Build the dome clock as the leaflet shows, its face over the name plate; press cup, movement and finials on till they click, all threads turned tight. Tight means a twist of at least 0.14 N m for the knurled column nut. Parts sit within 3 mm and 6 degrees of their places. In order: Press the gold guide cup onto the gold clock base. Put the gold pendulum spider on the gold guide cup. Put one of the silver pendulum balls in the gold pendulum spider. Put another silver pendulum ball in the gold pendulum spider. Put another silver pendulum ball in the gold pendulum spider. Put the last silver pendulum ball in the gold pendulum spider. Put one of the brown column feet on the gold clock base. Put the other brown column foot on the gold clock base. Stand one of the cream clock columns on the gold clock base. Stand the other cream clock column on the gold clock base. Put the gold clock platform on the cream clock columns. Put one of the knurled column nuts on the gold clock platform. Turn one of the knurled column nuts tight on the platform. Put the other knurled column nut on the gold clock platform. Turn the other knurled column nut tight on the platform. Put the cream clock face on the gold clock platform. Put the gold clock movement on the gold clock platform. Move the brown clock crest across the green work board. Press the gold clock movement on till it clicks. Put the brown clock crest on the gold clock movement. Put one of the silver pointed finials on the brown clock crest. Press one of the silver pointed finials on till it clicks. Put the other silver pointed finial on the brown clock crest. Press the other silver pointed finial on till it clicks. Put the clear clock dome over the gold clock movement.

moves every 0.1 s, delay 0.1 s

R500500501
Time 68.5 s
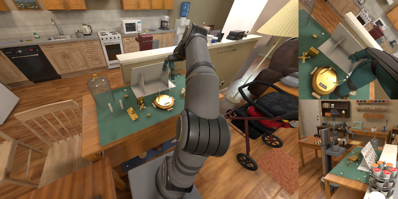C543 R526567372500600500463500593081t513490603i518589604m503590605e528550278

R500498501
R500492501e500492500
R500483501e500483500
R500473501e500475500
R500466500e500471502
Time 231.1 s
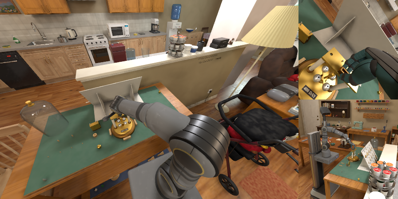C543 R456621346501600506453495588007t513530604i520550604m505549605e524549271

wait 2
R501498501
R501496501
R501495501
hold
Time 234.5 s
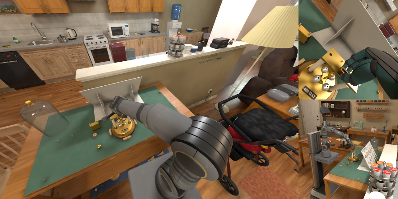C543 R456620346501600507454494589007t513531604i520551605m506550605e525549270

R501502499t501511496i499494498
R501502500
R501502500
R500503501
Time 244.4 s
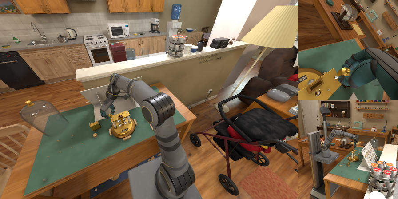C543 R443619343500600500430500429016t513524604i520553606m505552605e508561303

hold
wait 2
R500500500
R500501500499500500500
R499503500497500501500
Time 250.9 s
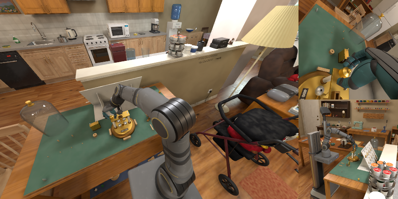C543 R443624343502600500400502495029t513518605i520560606m505560606e514553289

R501500501499425501500t500507500i500493500m500494500
R502500501499432500500i500493500m500494500
R502500501498452500500t500501500i500493500m500494500
Ri500498499m500494499
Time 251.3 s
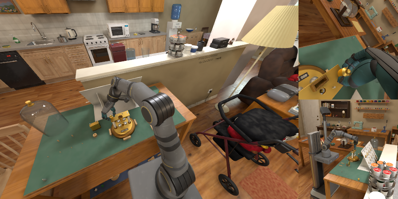C543 R442624343500600501434501425019t513523605i520554606m505555606e506562305

Rt500503499i499496499m500499499
Rt500508498i499495498m500499499
Rt501512497i499493498m500497498
Rm500495498
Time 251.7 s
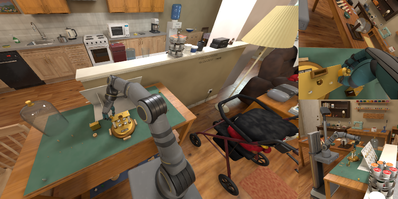C543 R443624343500600500453500412017t513523605i520552606m505553605e503567309

R501500501500502500500t501511497
R501500500500505500500
R501499500500521500500i498493498
R501499500500541500500t501510497
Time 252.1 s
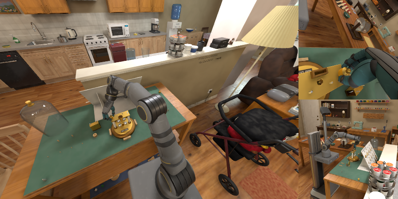C543 R443624343501600500451500413015t513525604i521552606m505552605e503566309

R501499500500559500500t501508498i498494498m500497499
R501499500500569500500
R501499501500573500500t502510498
R501499501500574500500t502511497i499494498m500496498
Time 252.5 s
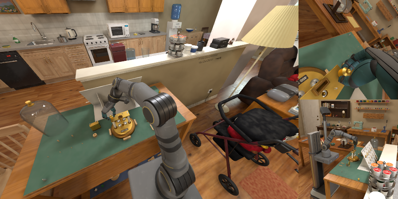C543 R442624343501600500415500448015t512524604i520552606m505552605e510558300

R501499501501570500500t503513496
R502500500501565500500i499493498m500495498
R501500500501560500500t503512497
R501499500501555501500
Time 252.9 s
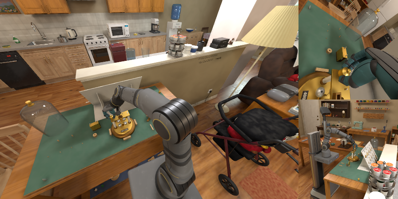C543 R443624343501600499402502522015t512525604i520552606m505552605e517551285

R500499500501551501500
R500499500501549501500
R500500500500551500500
R500499501501554500500
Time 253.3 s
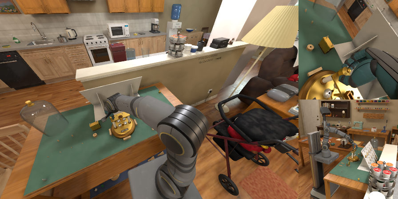C543 R443624343500600498430501571015t512525604i521553606m505553605e519550279

R500499501501560499500
R500499501502566499500
R500499501502570499500
R500499501502573499500
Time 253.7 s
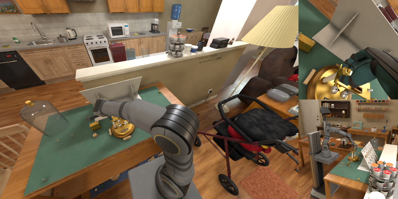C543 R443624343499600498483502599015t512525604i521553606m505553605e514551280

R500499501502574499500
R500499501501575498500t504511497
R500499501501564498500t502506499i499496499m500497499
R500499501500544498500t500501500i500501500m500501500
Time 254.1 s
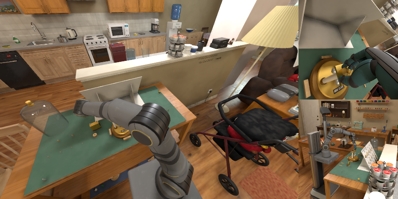C543 R443624343498600500558501581015t512525605i521552606m505552605e499557287

R500499500500522499500t500499500
R501500500500504499500t501499500i500502500m500502500
R501500501500484500500t501498500i500502500m500502500
R501500501500462500500t501498500i500503500m500502500
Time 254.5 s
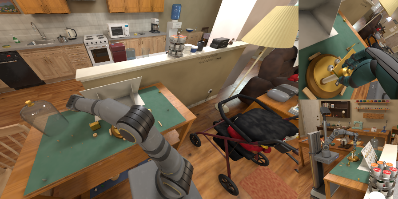C543 R443624343499600500584500555019t511523605i521553606m505554605e492563291

R501499501500443500500t501495500i500506500m500505500
R501499500500432500500t501497500
R501499499500427500500
R501499499500426500500i499501500m500501500
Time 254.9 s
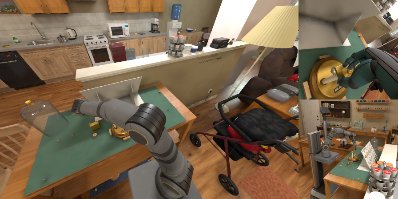C543 R443624343499600500549501587027t512519605i521559606m505559605e501556286

R501499500500429500500
R501499500500434500500
R501499501500440501500
R501499501500445501500
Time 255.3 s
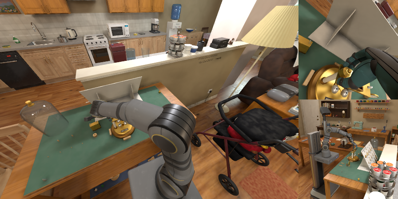C543 R443625343501600498474502596029t513519605i520560606m505560605e515551280

R501498503501449502500
R501498503501451501500
R501498504500449501500
R500498503500445501500
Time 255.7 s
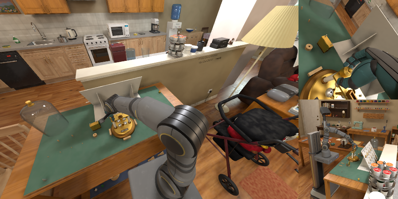C543 R443625343501600499425502566029t513519605i520560606m505560605e519550279

R499499502499439502500
R498498501499434502500
R498498501499429502500
R499498501499426502500
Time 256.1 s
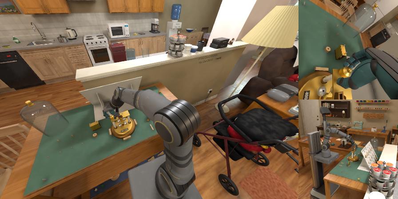C543 R443624343502600500401502512029t513519605i520560606m505560605e516552287

R500499501499425501500t500506500i500494500m500495500e471530553
R501500501499425501500i500493500
R501501501499434500500t500506500i500493500m500494500
R501501500499454500500t500506500i500493500m500494500
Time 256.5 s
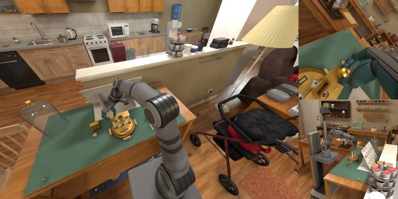C543 R443624343501600501422501438021t513522605i520556606m505556606e508560302

Rt500501499i500496499m500494499
Ri500498499m500497500
Rt500507498i499494498m500498499
Rt500512497i499493498m500497498
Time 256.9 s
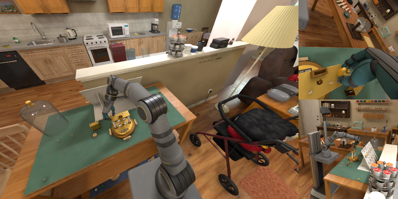C543 R443624343500600500452500412017t513523605i520553606m505552606e503566309

Rt501515497i499492498m500496498
R501499501500502500500t501511498i499494499m500497499
R501499501500506500500t501510498i499493498
R501499501500523500500
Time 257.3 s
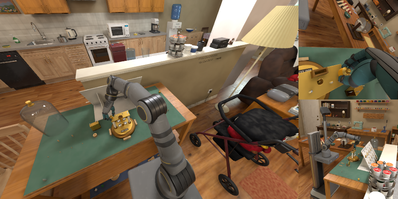C543 R443624343500600500452500412015t513525605i521552606m506552605e503567309

R501500500500544500500m500496498
R501499501500561500500
R501500501500570500500
R501499501500573500500t502512497i498493498
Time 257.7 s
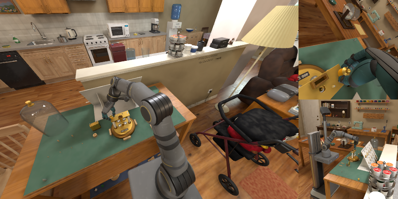C543 R442624343501600500425501434015t512524605i521552606m506552605e508561303

R502500501500573500500t503513496i498492498m499495498
R502499501500570501500
R502500501500565501500
R502500501501559501500i498491497
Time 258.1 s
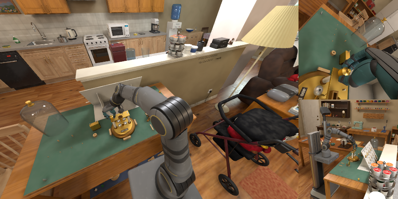C543 R443624343502600499400502506015t512525605i521552606m505552605e515552288

R501500500501554500500
R501499500501550500500
R500499500501549500500
R500499500501551500500
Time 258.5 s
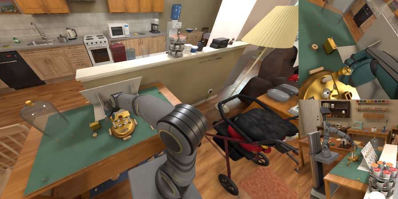C543 R443624343501600499422502563014t513526604i521553606m505552605e519550280

R500499501501555500500
R500499502502561500500
R500499502502566499500
R500499502502571499500
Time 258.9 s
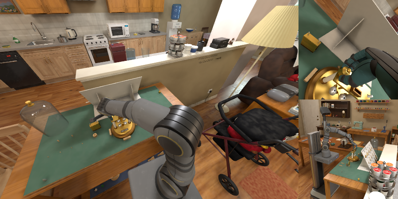C543 R443625343499600498468502595014t513526604i521553606m505553605e516551279

R501499502502573499500
R501499501501574499500
R501499501501574499500
R501499501500562498500t502506499i499496499m500498499
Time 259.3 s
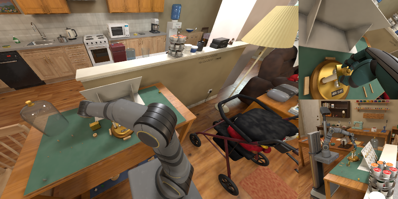C543 R443624343498600499542502591015t512524605i521552606m505551605e503555286

R500499501500542498500t500501500i500501500m500501500
R501499501500520498500t500499500
R501500500500503499500t501499500i500502500m500502500
R501500500500482499500t501498500i500503500m500502500
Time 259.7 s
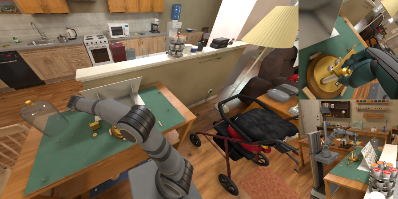C543 R443624343499600500583501555018t512523605i521553606m505553605e492563291

R500500501500460500500t501497500i500504500m500503500
R501499501500441500500t500495499i500507499m500505500
R501499501500431500500t500498499i499505499
R502499500500427500500m500503500
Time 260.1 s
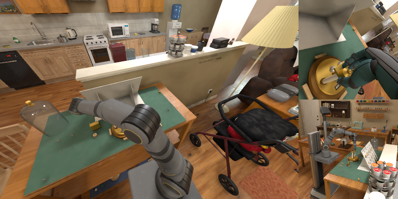C543 R443625343499600500563501578025t512519605i521557606m505556605e498558288

R501499499500426500500
R501499499500429500500
R501499499500435501500
R501499501500441501500
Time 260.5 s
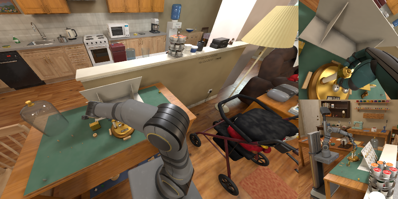C543 R443625343500600499489501599028t512519604i520560605m505559605e513551281

R501499502500446501500
R501498503501449501500
R501498503501451501500
R500498503500449501500
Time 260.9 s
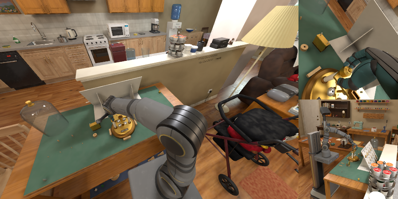C543 R443625342501600499434502575028t512519604i520560605m505559605e519550279

R499498503500445502500
R498498502499439502500
R498498502499433502500
R499498501499428502500
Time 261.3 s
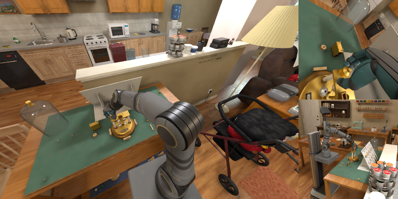C543 R443625343502600500404502528028t512519604i520560605m505559605e517551284

R500499501499426502500
R500499501499425501500t500504500i500496500m501495500e471531553
R501500501499425501500
R501500501499435500500i500496500m500495500
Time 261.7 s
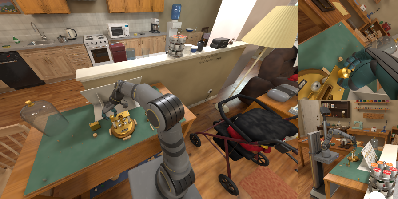C543 R443624343501600501412501453027t512520604i520559605m505558605e511557298

R502501500498456500500t500503500i500496500m500495500
R502500501t500503500i500496500m500495500
Ri500496500m500499500
Rt500499500i499500500m500499499
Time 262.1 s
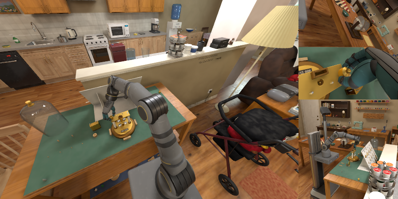C543 R443624343500600500451500413018t513523604i520555605m506553606e503566309

Rt500504499i499499499m500497498
Rt501508498i499497499m500494498
R501500500500503500500t501510498i500495499
R501500500500508500500
R501500500501525500500m499494498
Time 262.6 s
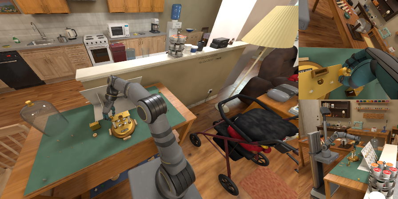C543 R443624343500600500452500412016t513524604i520554605m506553605e503567309

R502500501500545500500t501507498
R502499501500562500500t501506498i499497499m500495498
R502499501500571500500i499498499
R502499501500573500500t501507498i499497499
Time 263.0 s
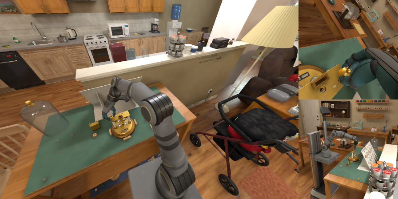C543 R443624343500600500424500435016t512524604i520553605m505552605e508560303

R502500501500574500500t501508498
R503499501500570500500t501509498i499496499m499494498
R503500501500565500500
R503500501501559500500
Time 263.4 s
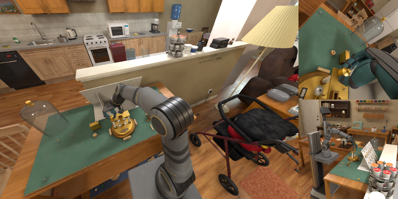C543 R443625343501600499400501508016t512525604i520554605m506553605e516552287

R502500500501554501500i499494498m500493497
R501499500501550501500
R501499500501549501500
R501499500500552500500
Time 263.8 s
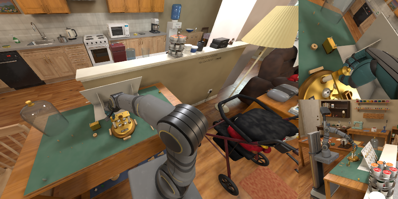C543 R444625343501600499423501564015t513526604i520555605m505553605e519550279

R501499500501556500500
R501499501502562500500
R501499501502567500500
R501499501502571500500
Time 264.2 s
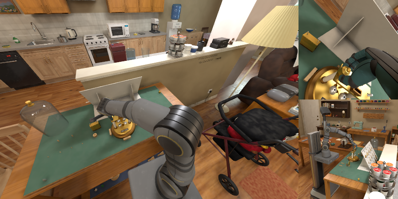C543 R443625343500600498470502595015t513526604i520555605m505552605e516551279

R500499501502574499500
R500499500501574499500
R500499500501574499500t500508498i500496499m500497499
R500499500501559499500t501504499i500499500m500499500
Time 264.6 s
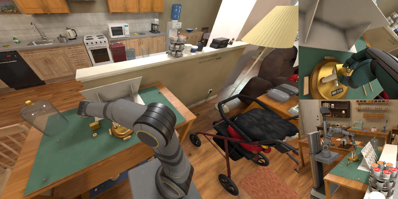C543 R443625343499600499545501589015t512524604i520553605m505551605e503555286

R500499500501540499500t501500500i500501500m500501500
R501500501500517499500t502499500i500502500
R501500501500501500500t502499500i500502500m500501500
R501500502499479500500t501498500i500503500m500502500
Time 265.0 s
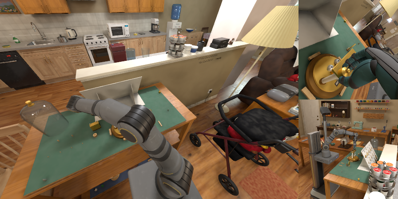C543 R443624343499600501584500555018t512523604i520554605m505552605e492563291

R501500502500458500500t501497500i500504500m500504500
R501499501500440500500t500497500i500502500
R501499500500430500500t500498500
R501499499500426500500m500504500
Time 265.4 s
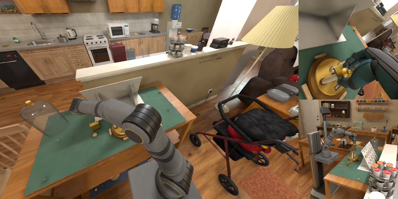C543 R443625343499600500562500579024t513520604i520558605m505556605e498558288

R501499499500426500500i500501500
R501499500500430500500
R501499500500435501500
R501499501500441501500i500501500
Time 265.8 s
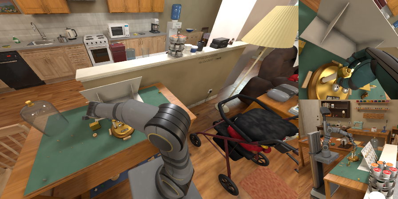C543 R443625343500600499488501599027t513519604i520558605m505559605e513551281

R501499501500446501500
R501498503500450501500
R500498503500451502500
R500498503500448502500
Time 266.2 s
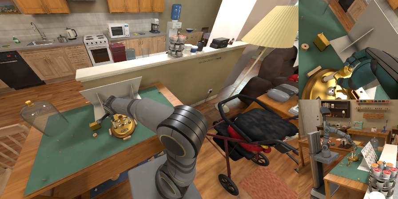C543 R443625342502600499433502574028t513519604i520559605m505560605e519550279

R499498502500444502500
R498498502500438502500
R498498502499433502500
R498498502499429502500
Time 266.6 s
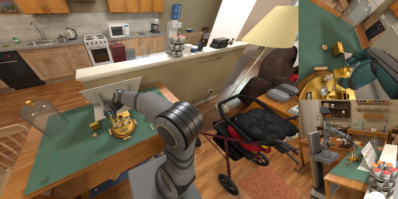C543 R444625343502600500403502525028t513519604i520559605m505560605e517551284

R499499501499426502500
R500499501499425501500t500505500i500496500m500495500e470531552
R501500501499425501500
R501500501498437500500i500496500m500495500
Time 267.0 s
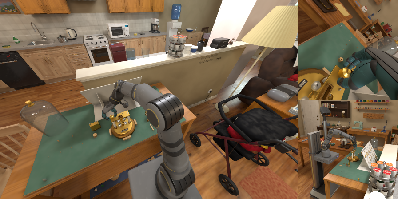C543 R443625343501600501413501451026t513520604i520559605m505559605e511557299

R501500500498459500500t500504500i500496500m500495500
R502500500499480499500i500496500m500495500
Rt500499500i500498500m500500499
Rt500503499i499500500m500498499
